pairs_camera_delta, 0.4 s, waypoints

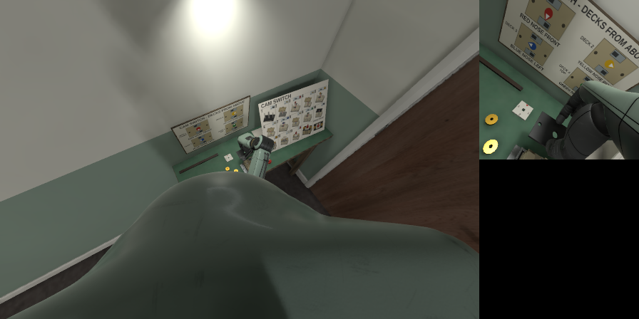R 27 -52 971, -1 44 90, -50 -78 37, 20, tips 20 29 149, 20 82 150, 8 54 76, -13 52 68. Camera 965, 0 -45 -89

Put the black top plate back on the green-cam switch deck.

position x=+18 y=+13 z=-6 rotation rx=+0.0 ry=+0.1 rz=+0.0 grip=-15 thumb thumb_x=+1 thumb_y=+8 thumb_z=-1 index index_x=+1 index_y=-8 index_z=-2 middle middle_x=+0 middle_y=-1 middle_z=+1 ring ring_x=+0 ring_y=+0 ring_z=+0
